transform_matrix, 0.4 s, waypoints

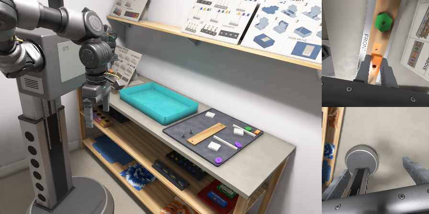R 424 -260 347, 0 0 -100, 13 -99 0, 110. L -138 733 149, 0 0 -100, 58 82 0, 21. Base. Camera 825 -835 733, -27 85 -44, 93 34 9
right matrix: 0.991 0.131 0.001 0.424 0.131 -0.991 0.000 -0.260 0.001 0.000 -1.000 0.347; gripper: 0.110
left matrix: -0.816 0.577 -0.004 -0.138 0.577 0.817 0.004 0.733 0.005 0.001 -1.000 0.149; gripper: 0.021
base: 0.000 0.000 0.000

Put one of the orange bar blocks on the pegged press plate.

right matrix: 0.991 0.131 0.005 0.420 0.131 -0.991 0.000 -0.260 0.005 0.000 -1.000 0.349
left matrix: -0.817 0.577 -0.001 -0.139 0.577 0.817 0.004 0.735 0.003 0.003 -1.000 0.127; gripper: 0.013
base: 0.000 0.000 0.001
